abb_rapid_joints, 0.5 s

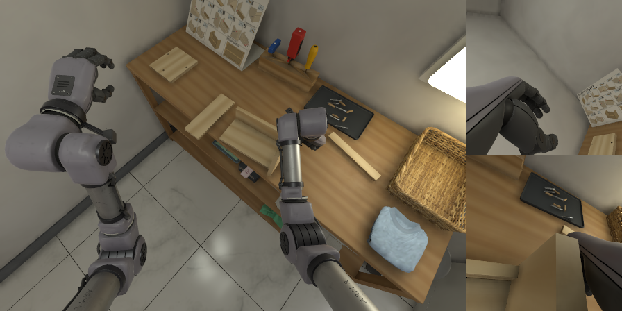R joints 29 -9 78 -26 -96 58, 567 -248 842, -14 25 -96, 49 -83 -29, 0, tips 15 38 108, 21 52 109, 5 45 64, -12 42 57, -28 39 52. L joints 23 9 131 6 -69 0, 581 293 1169, 74 4 -67, -67 9 -73, 36, tips 15 -21 125, 23 -72 125, 5 -72 125, -13 -73 122, -34 -73 109. Torso joints 438. Base. Head 0 66. Camera 220 0 1528, 41 0 -91, 0 -100 0
T_ROB_R: MoveAbsJ [28.8,-8.6,78.4,-25.5,-96.5,57.8], vmax, fine, tool0;
T_ROB_R: g_MoveTo 0.0;
T_ROB_R: Set_thumb [15.4,37.8,108.2];
T_ROB_R: Set_index [21.3,52.4,109.4];
T_ROB_R: Set_middle [5.0,44.8,64.5];
T_ROB_R: Set_ring [-11.7,42.1,56.8];
T_ROB_R: Set_little [-27.6,39.5,52.4];
T_ROB_L: MoveAbsJ [22.7,8.7,130.8,5.9,-68.6,0.0], vmax, fine, tool0;
T_ROB_L: g_MoveTo 36.2;
T_ROB_L: Set_thumb [14.7,-21.2,124.7];
T_ROB_L: Set_index [22.8,-72.4,125.2];
T_ROB_L: Set_middle [5.0,-72.3,125.2];
T_ROB_L: Set_ring [-13.1,-73.2,121.8];
T_ROB_L: Set_little [-33.5,-73.1,109.3];
Set_torso [438.2];
Set_base [0.0,0.0,0.0];
Set_head [0.0,65.9];

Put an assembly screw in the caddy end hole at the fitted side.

T_ROB_R: MoveAbsJ [29.2,-9.0,77.2,-25.9,-96.0,58.2], vmax, fine, tool0;
T_ROB_R: Set_thumb [16.7,41.8,106.3];
T_ROB_R: Set_index [21.4,49.4,107.6];
T_ROB_R: Set_middle [5.0,44.9,64.5];
T_ROB_R: Set_ring [-11.5,41.7,57.2];
T_ROB_R: Set_little [-27.3,39.1,52.4];
T_ROB_L: g_MoveTo 36.1;
T_ROB_L: Set_thumb [14.8,-21.3,124.7];
T_ROB_L: Set_index [22.9,-71.9,125.0];
T_ROB_L: Set_ring [-13.3,-73.5,121.7];
T_ROB_L: Set_little [-33.8,-73.2,109.4];
Set_base [0.2,-0.2,0.0];
